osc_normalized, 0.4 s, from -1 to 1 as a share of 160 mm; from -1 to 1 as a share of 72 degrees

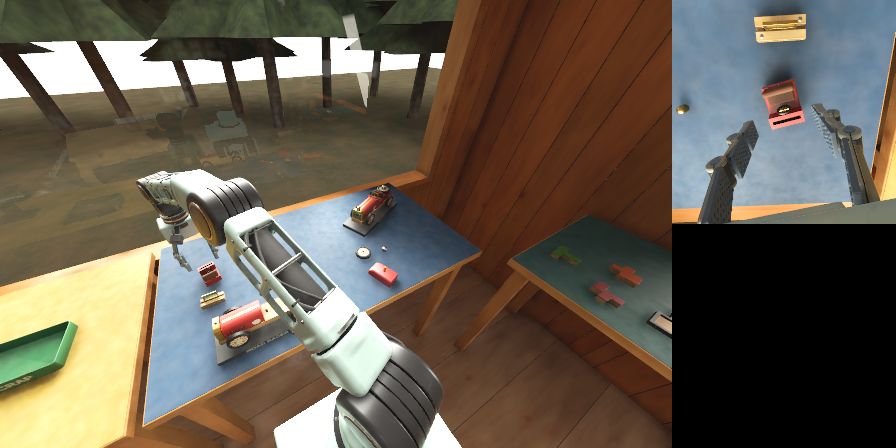R 645 276 95, 1 0 -100, -22 98 0, 74. Base. Camera -5 97 677, 68 -34 -65, -45 -89 0

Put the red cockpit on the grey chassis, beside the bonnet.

[0.003, 0.006, -0.107, 0.000, 0.001, 0.008, -0.07, 0.000, 0.000, 0.000]
